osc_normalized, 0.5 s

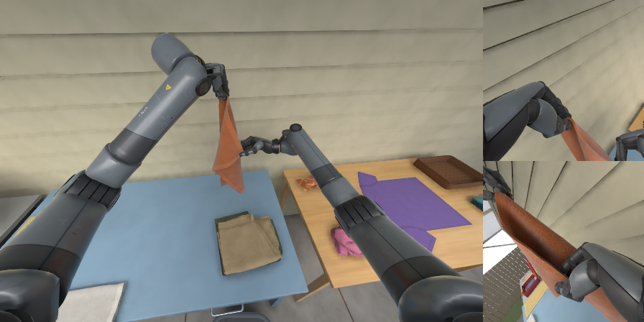R 649 2 1259, -54 82 -20, 84 54 -1, 7, tips 17 33 124, 24 57 125, 6 56 125, -14 58 121. L 696 58 1478, 33 -26 -91, -90 21 -39, 0, tips 15 -36 124, 24 -50 125, 6 -50 125, -13 -48 121. Base. Head 0 43. Camera 133 0 1687, 73 0 -68, 0 -100 0

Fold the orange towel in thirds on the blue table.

[0.005, 0.005, -0.002, 0.000, 0.000, 0.000, 1.00, 0.000, 0.034, 0.001, -0.007, -0.042, -0.003, 0.000, -0.039, 0.002, 0.006, -0.047, 0.001, 0.000, 0.000, 0.000, 0.000, 0.000, 0.000, 1.00, 0.000, 0.000, 0.000, 0.000, 0.000, 0.000, 0.000, 0.000, 0.000, 0.000, 0.000, 0.000, 0.000, 0.000, 0.000, 0.000, 0.000]
